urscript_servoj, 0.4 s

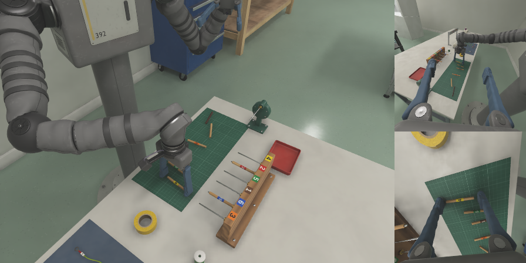R joints 60 23 -71 89 102 -117 -1, 540 -88 18, 0 0 -100, -99 -16 0, 90. L joints -7 30 60 142 -100 116 -65, 301 297 338, 52 -81 -26, -85 -53 -5, 124. Camera 937 -356 697, -54 48 -70, 65 76 2
servoj([1.0543, 0.4094, -1.2400, 1.5449, 1.7803, -2.0353, -0.0197]) # right
rq_move(69) # right
servoj([-0.1212, 0.5195, 1.0428, 2.4749, -1.7535, 2.0232, -1.1318]) # left
rq_move(0) # left

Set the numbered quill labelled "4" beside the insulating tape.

servoj([1.0537, 0.4082, -1.2405, 1.5444, 1.7765, -2.0328, -0.0174]) # right
rq_move(125) # right
